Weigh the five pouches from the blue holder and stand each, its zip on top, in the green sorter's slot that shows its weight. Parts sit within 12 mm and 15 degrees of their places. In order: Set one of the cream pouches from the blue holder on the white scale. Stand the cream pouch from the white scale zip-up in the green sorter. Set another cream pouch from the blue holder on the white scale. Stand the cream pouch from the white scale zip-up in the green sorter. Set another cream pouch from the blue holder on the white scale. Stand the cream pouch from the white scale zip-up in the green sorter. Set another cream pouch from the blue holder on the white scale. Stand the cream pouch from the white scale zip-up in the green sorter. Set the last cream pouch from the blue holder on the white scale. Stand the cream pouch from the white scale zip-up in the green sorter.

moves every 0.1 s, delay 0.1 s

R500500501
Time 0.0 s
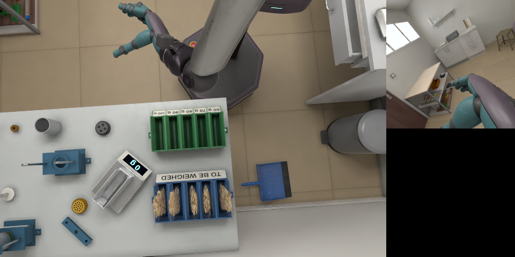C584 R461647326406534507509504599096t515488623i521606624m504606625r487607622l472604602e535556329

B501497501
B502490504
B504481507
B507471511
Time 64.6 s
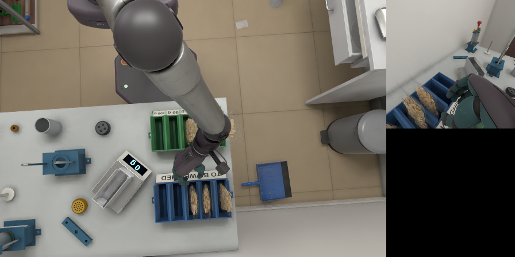C584 R504710233519587454407500463029t515524624i521569626m504569625r487570622l472572609e487589295

R499504500
R499510498
R499520495
R499526491
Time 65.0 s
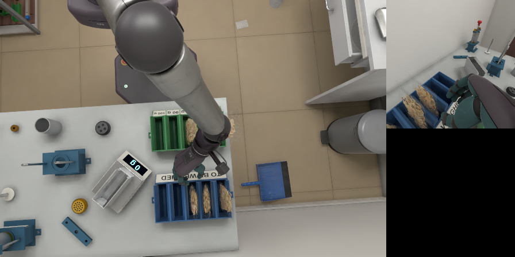C584 R504712233519587454407500463030t515524624i521569626m504569625r487570622l472572609e487591295

R500524485
R500517479
R499509473
R496504471
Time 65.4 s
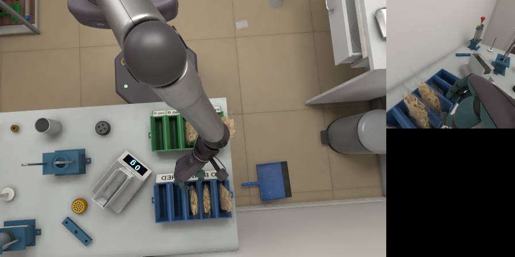C584 R504720228519587454407500463030t515524624i521569626m504569625r487570622l472572609e488598292

R492501471
R490499472
R491499473
R494499475
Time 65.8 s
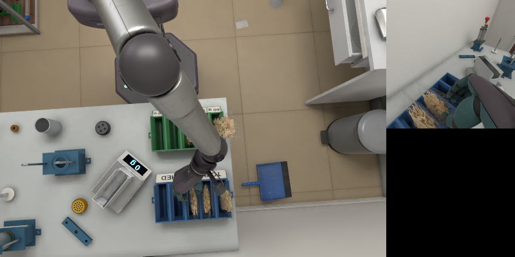C584 R503720219518587454407500463030t515524624i521569626m504569625r487570622l472572609e486602289

R498499478
R500499482
R501499489
hold
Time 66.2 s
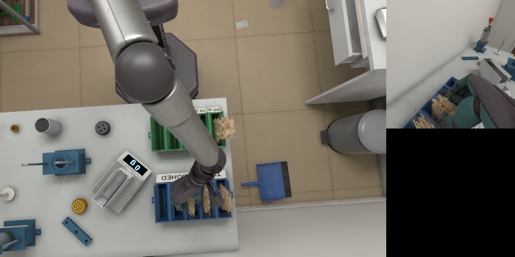C584 R502720211519587454407500463030t515524624i521569626m504569625r487570622l472572609e483605287

hold
Rt500505500i500494500m500495500r500494500l500495500
hold
Ri500494500m500495500r500494500l500495500
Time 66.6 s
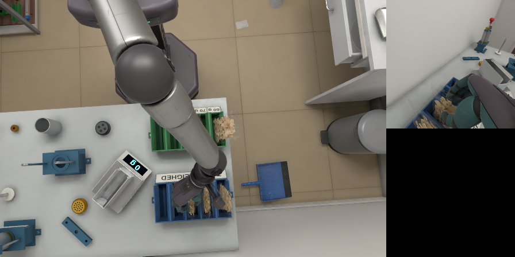C584 R502720210519587454407500463025t515527624i521567626m504566625r487567622l472569609e483606287

Rt500504500i500494500m500495500r500494500l500494500
Rt500504500i500494500m500495500r500494500l500494500
Rt500504500i500493500m500494500r500495500l500494500
Rt500505500i500495499
